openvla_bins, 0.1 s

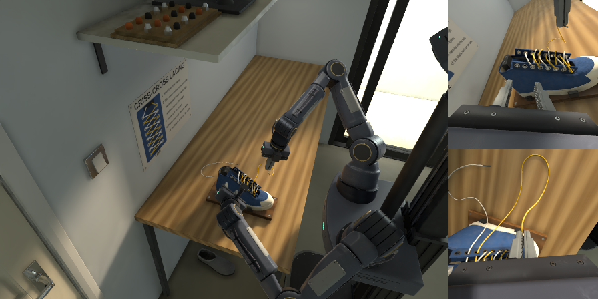R 194 75 1296, -21 72 66, 98 16 13, 3. L 26 160 1182, 3 -28 96, 77 62 15, 42. Base. Camera 1047, 0 -76 -65

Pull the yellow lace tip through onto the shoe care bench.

116 119 123 128 134 142 8 128 128 128 128 128 128 97 128 128 128
